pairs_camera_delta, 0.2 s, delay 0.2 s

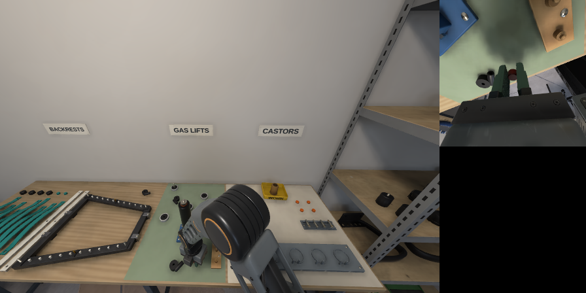R -103 476 619, -1 87 50, 92 20 -34, 16. Base. Camera 766, 0 -87 -49

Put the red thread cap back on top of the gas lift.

position x=-7 y=-92 z=-30 rotation rx=-0.1 ry=+0.1 rz=-0.1 grip=-16 | base forward=+0 left=+0 turn_left=+0.0
